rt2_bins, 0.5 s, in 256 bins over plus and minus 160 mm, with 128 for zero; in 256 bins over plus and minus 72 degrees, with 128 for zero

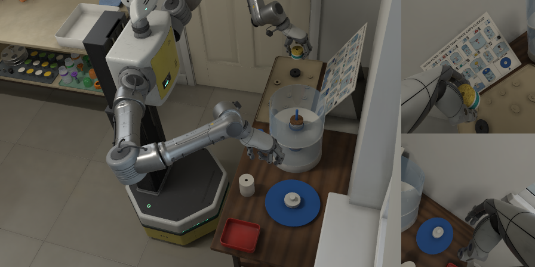R 607 -341 1100, 0 0 -100, 100 0 0, 66, tips 12 10 134, 26 92 136, 7 91 135, -11 44 71. L 583 349 949, 2 0 -100, -100 0 -2, 42, tips 14 -20 134, 26 -79 135, 7 -78 135, -11 -46 60. Base. Camera 866 -1249 2382, -30 57 -76, 94 32 -13

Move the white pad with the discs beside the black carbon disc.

0 128 128 128 128 128 128 93 128 128 128 128 128 128 128 128 128 128 128 128 120 167 59 128 128 128 187 128 128 128 128 128 128 128 128 128 128 128 128 128 128 128
